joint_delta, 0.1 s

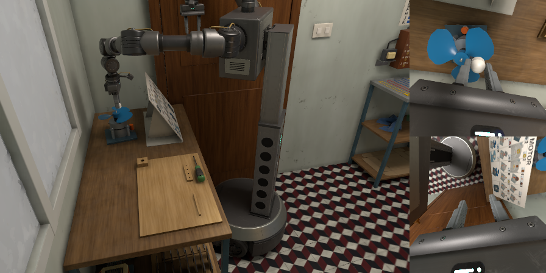R joints 152 -3 -102 110 -46 51 -87, 312 46 533, 0 0 -100, 82 58 0, 48. L joints 94 30 -111 67 -74 11 157, 622 327 211, 0 0 -100, -47 88 0, 30. Torso joints 851. Base. Camera -280 1459 842, 30 -80 -52, -94 -35 -2

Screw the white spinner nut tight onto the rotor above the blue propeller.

R502500500496499505498500 L491416465358509551476491 T498 B500500500
